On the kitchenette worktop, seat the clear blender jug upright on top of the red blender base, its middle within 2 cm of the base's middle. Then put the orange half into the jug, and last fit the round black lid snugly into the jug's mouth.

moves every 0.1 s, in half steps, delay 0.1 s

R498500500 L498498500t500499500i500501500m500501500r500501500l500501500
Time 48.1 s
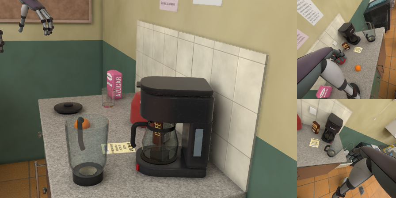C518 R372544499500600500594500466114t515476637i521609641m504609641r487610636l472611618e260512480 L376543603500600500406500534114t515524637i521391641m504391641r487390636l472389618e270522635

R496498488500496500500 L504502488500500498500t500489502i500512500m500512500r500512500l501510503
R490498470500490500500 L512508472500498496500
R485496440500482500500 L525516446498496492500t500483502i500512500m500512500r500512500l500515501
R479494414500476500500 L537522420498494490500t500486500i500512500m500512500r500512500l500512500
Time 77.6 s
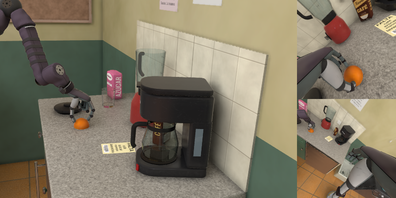C518 R356529433500600500594500535114t515476637i521609641m504609641r487610636l472611618e265504473 L427639600503600500407503465030t515492640i515429639m507464567r491465558l478465552e342519627

L526368504504508484500t500496500i500505500r500499500
L528384506502506486500t500499500i500503501m500502514r501504513l501504511
L520424504t500499500i500502501
Lt500496500i500503501
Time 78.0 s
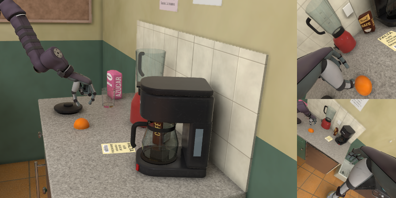C518 R356529433500600500594500535114t515476637i521609641m504609641r487610636l472611618e265504473 L431619601511599502406511469022t515487640i515435640m507463568r491465560l477466553e331512625

Lt500495500i500504500r500500503
Lt500495500i500505500
Lt500495500i500505500
Lt500495500i500505500
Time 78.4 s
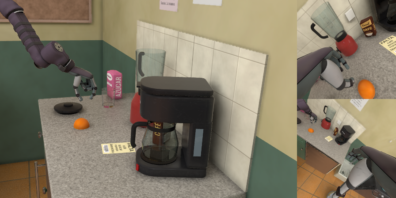C518 R356530433500600500594500535114t515476637i521609641m504609641r487610636l472611618e265504473 L432615601512599502406512469016t515482640i515439641m507465580r491468570l478469563e329511625

Lt500495500i500505500
Lt500495500i500505500
Lt500495500i500505500
Lt500495500i500505500
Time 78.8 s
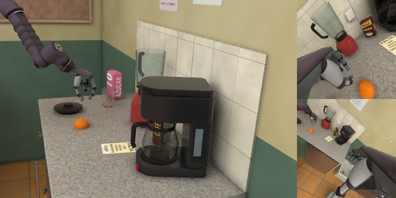C518 R356529433500600500594500535114t515476637i521609641m504609641r487610636l472611618e265504473 L432615601512599502406513469007t515477640i515445641m507465580r491468570l478469563e329511625

Lt500495500i500505500
Lt500495500i500505500
Lt500495500i500505500
Lt500495500
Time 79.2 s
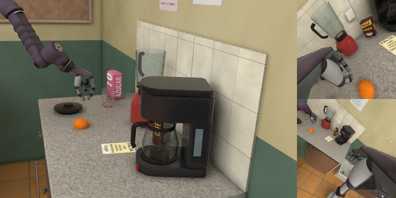C518 R356529433500600500594500535114t515476637i521609641m504609641r487610636l472611618e265504473 L432615601512599502406513469000t515471640i515451641m507465580r491468570l478469563e329511625

L496504500500500502500t500509500i500486500
L492518500500500504500t500522500i499472500
L486538498498500508500t500534500i499468500
L482556498498500510500t500528500i500469500
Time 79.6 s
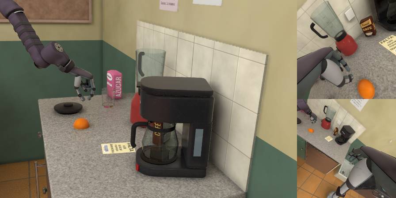C518 R356529433500600500594500535114t515476637i521609641m504609641r487610636l472611618e265504473 L432616601512599502406512469009t515477640i515441641m507465580r491468570l478469563e329511625

L478566498498500512500t500519499i500480499
L478568498498500512500t500509499
L480562498498498512500
L482552498498498510500
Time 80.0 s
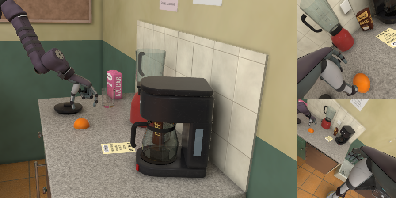C518 R356530433500600500594500535114t515476637i521609641m504609641r487610636l472611618e265504473 L429626600505600501405505469054t515506640i515410641m507465580r491468570l478469563e334514625

L486538498498500508500
hold
L494508500
hold
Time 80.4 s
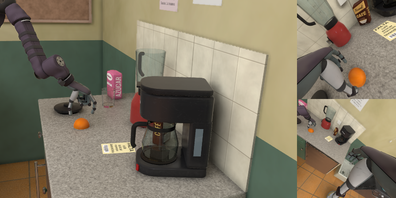C518 R356529433500600500594500535114t515476637i521609641m504609641r487610636l472611618e265504473 L426633600500600500405500469055t515507640i515409640m507465580r491468570l478469563e338516626

hold
hold
L498514500
L498530500
L498544500
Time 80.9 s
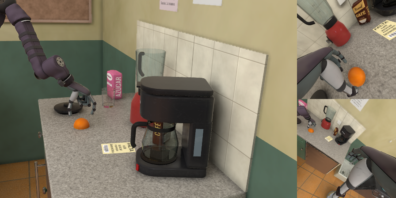C518 R356529433500600500594500535114t515476637i521609641m504609641r487610636l472611618e265504473 L426634600500600500405500469055t515507640i515409640m507465580r491468570l478469563e338516626

L498548502
L498546500
L498542500
L498536500
